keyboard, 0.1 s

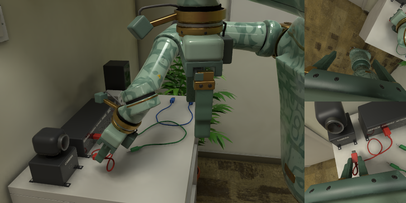R -146 415 602, -53 83 17, 30 -1 95, 17. L 63 191 391, 0 100 0, 2 0 100, 110. Base. Camera 1280, -2 41 91, 100 4 0

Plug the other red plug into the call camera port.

R> a11 f9 s5 q1 x17
